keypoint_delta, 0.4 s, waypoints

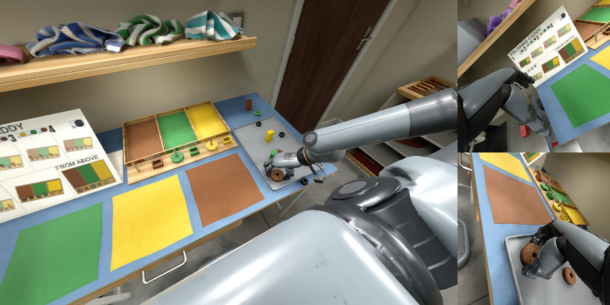R 197 552 318, -1 100 0, -93 -1 38, 50, tips 16 11 124, 26 76 125, 6 78 124, -13 40 61. L -628 286 -79, 0 100 1, 43 1 -90, 96, tips 17 13 122, 29 -106 123, 6 -107 125, -18 -107 121. Base. Head -26 52. Camera 1392, 0 78 62, 100 0 0

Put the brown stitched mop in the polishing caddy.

R500485500487500506513500495t501520498i499490499m500491498r500501497 L500500501501499499499501498 B500500500 E501500
